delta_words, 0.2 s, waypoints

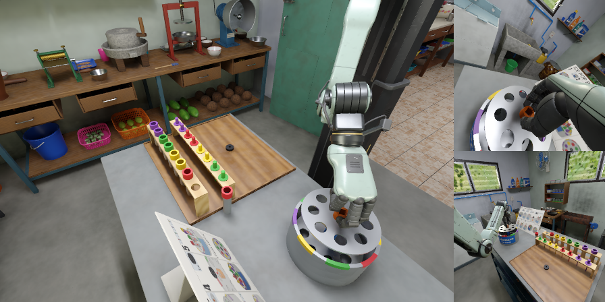R 277 467 323, 0 100 0, -4 0 -100, 22, tips 20 37 148, 30 78 150, 7 79 149, -13 51 67. Camera 648, 0 65 76, 100 0 0

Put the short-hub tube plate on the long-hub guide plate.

R left 1 down 13 away 1 ccw 1 close 15t502522493i498488497m500490496r500500500
